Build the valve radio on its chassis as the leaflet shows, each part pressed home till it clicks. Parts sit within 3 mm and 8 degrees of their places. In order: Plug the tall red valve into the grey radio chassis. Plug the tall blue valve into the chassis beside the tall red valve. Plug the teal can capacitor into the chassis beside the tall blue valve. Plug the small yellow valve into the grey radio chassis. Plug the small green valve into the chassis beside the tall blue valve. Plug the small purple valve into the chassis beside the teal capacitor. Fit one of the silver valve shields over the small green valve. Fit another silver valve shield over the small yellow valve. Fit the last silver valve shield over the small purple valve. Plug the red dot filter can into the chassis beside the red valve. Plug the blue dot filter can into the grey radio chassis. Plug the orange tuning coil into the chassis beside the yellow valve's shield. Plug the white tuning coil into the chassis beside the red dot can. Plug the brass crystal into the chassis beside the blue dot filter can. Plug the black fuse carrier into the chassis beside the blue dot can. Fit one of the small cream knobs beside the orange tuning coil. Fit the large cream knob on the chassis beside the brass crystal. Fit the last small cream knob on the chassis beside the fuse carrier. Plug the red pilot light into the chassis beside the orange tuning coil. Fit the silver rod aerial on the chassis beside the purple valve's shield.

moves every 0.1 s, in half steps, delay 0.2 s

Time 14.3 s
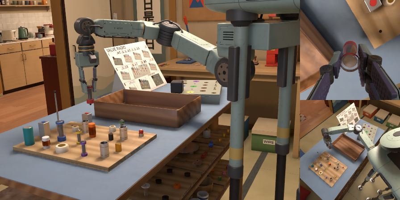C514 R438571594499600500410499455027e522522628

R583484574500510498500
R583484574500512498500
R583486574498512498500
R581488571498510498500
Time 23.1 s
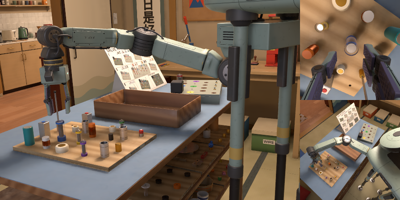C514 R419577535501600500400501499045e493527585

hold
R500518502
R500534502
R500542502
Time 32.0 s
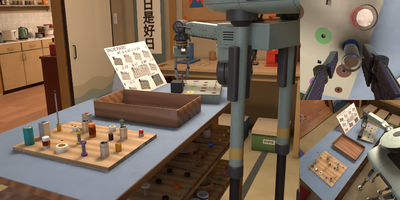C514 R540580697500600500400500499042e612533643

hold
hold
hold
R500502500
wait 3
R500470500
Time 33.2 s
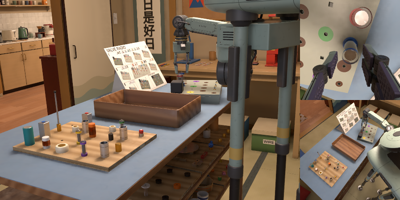C514 R540573696500600500400500499042e611530643

R464486404496516499500
R457490397494518499500
R453494395494520501500
R451496395494520501500
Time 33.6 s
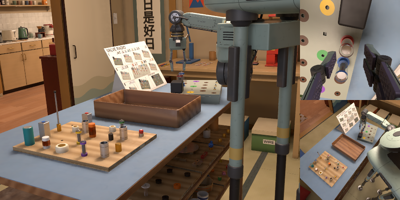C514 R533568679500600499400500507047e612526641

R451496397494520501500
R447498396492520501500
R445500400492520503500e474476501
R443500400492520503500e462492511
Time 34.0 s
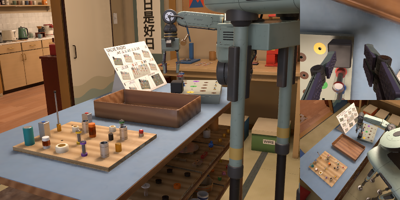C514 R523567657499600495402500522047e611522640

R440500401494520503500e457508521
R437502399494520503500e447506521
R438502405494520503500e439512522
R434502404494520503500e430514523
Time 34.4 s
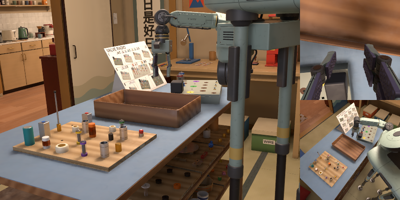C514 R511567635496600491407500536047e603520642

R432502406494520503500e420522524
R431502408494520503500e419508516
R431504410494520503500e414508511
R429502414496520503500e408508506
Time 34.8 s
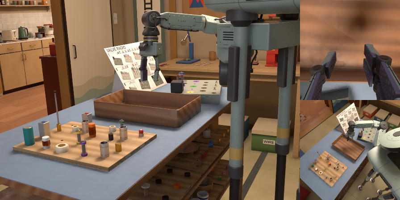C514 R496567615493599488413500549047e588522646

R425504413495520505500e405506500
R424504415495520505500e402512495
R424504417495520505500e403508487
R420504419495520505500e406494475
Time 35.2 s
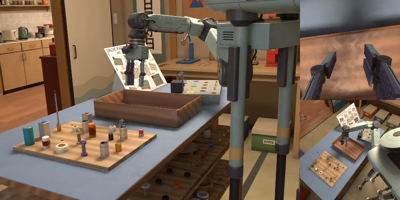C514 R481568596489598486421500562047e569523647

R419502423495520505500e407500471
R417502424495520505500e403514469
R415504426495520505500e406508461
R413506426497520506500
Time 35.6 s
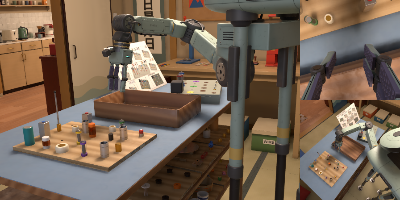C514 R464569579485598485431500573047e547523643

R413504428497520506500
R410504432497520508500
R410506436497518508500
R406506435497520508500
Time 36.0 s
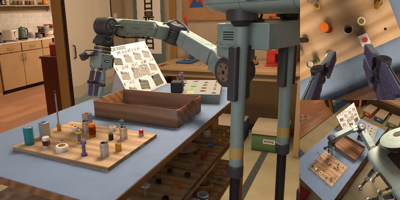C514 R446570563480597485443501582047e527523632

R404508435497520508500
R405508441499520508500
R405508443499520506500
R402510445499518508500
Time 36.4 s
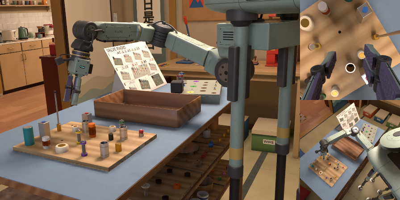C514 R426572548475596486455501589047e511523617

R402512447499518508500
R398516448497518508500
R404522451499516506500
R432530469
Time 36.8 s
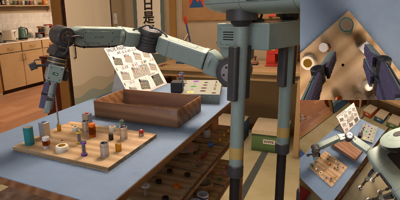C514 R405574536470595489468501595047e498525598

R460534485501504504500
R482522500
R494506503499500504500
hold
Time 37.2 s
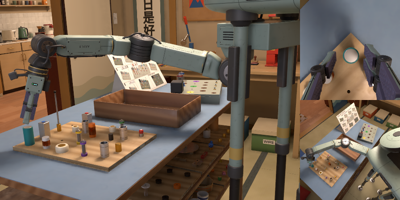C514 R393581529468594491473500596047e490532581

hold
hold
hold
R500532500
R500560500500500500493
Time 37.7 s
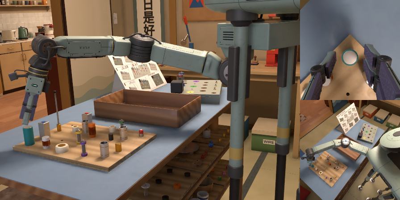C514 R393581530467594491473500596047e490532581

R500562500
R500536500
R502514498
hold
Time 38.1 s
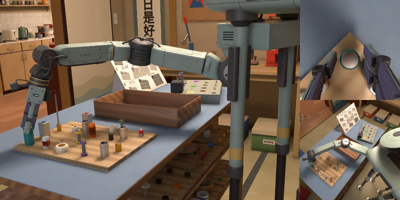C514 R393590530467594491473500596042e490536583

hold
R500500502500500500460
hold
hold
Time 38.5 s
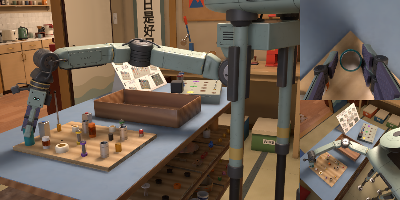C514 R393592530467594491473500596040e490537583

hold
hold
hold
hold
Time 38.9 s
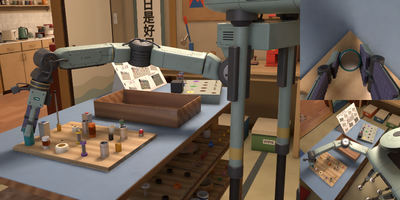C514 R393592530467594491473500596032e490537584

hold
R500474500
R502448502
R517428508
R536428519
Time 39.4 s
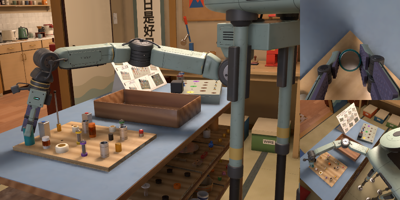C514 R393590530467594491473500596032e490536583

R558438534
R577448546
R590458554
R592466555e550490591
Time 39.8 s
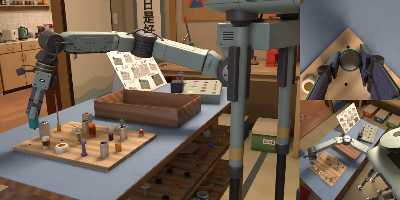C514 R400576534466594491473500596032e494528591

R591472559e553498588
R589478560e558498582
R591480562e558512580
R591482562e560518577
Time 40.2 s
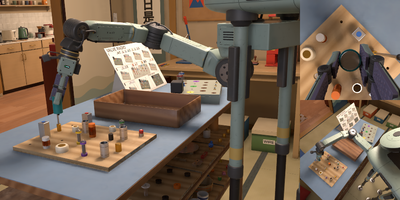C514 R419568545466593491473500596032e506523611

R586484566e567510569
R586484568
R586486570
R585488572
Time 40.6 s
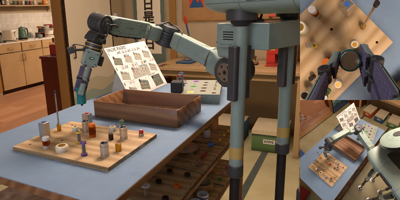C514 R437564559466593491473500596032e520525628

R584490570
R583490574
R583490578
R579490577e590528536
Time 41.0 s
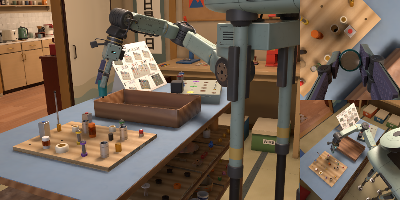C514 R455561573466594491473500596032e539525640

R577492577e595528531
R576492579e604516522
R574492582
R572492582
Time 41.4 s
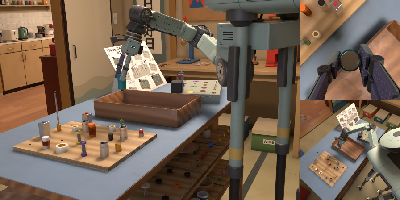C514 R472559590466594491473500596032e560531649

R570494584
R569494588
R567494586
R567494590
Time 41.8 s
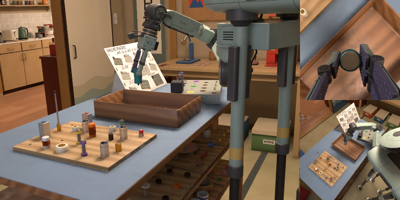C514 R488557608466594491473500596032e582536652

R563492589
R562494593e575506480
R560494593e570498477
R560492595e566492474
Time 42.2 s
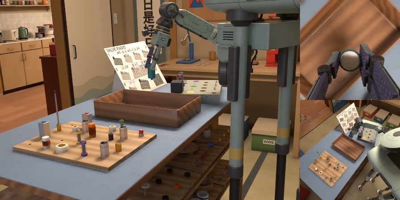C514 R502556626466594490473500596032e599544650

R556494592e556482473
R556492596e552476473
R554494596e537482479
R550494597e529474480
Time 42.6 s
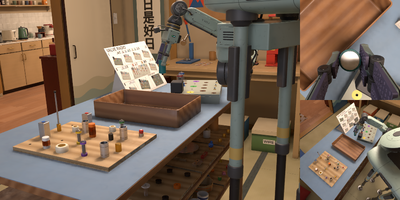C514 R515554646467594490473500596032e613542645

R551496602e520478485
R548498597e507486493
R545502599e501476494
R543506601e494476497
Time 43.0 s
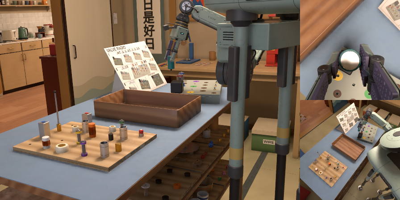C514 R526553667467594490473501596032e620538641

R541510600e483492508
R539518600
R535530598
R532542595
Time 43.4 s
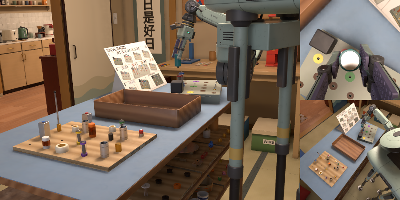C514 R536554688466594490473501596032e618535641

R524562580
R520578565
R509576538
R500560514
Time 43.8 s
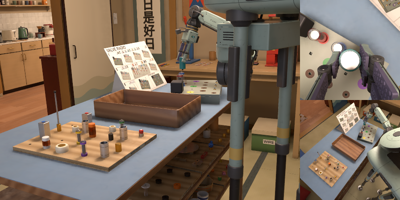C514 R543563708466594490473501596032e612538645

R498534502
hold
R498500500
hold
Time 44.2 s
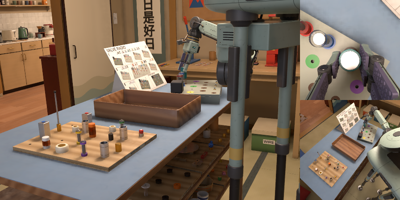C514 R545576713467594491473500596032e612544646

hold
hold
R498512500
R498524502
R500528502
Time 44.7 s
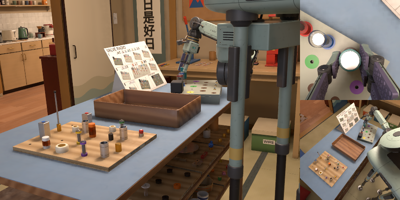C514 R544576713467594491473500596032e612544646

R500522500
R500522500
R500522500
R500516500
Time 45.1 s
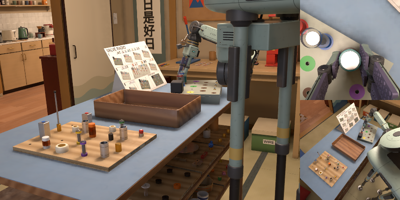C514 R544581713467594491473500596032e612547646

hold
hold
R500504500
R502500500
R502498498
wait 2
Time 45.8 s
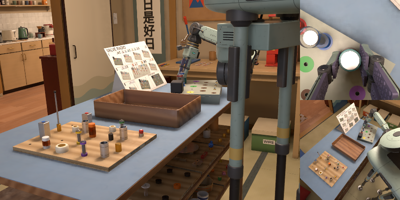C514 R544583713466594491473500596032e613548646

R502498500500500498515
R502498500500500498513
hold
hold
hold
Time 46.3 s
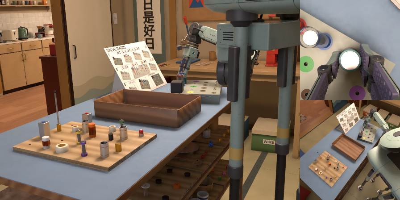C514 R544583713467594491473500596032e613548646

hold
hold
hold
hold
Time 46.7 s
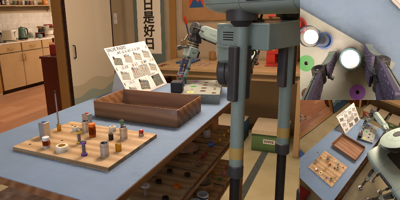C514 R545582713467594491473500596045e613548646

hold
R498468500
R498438498
R497442494
R494464487500500500489
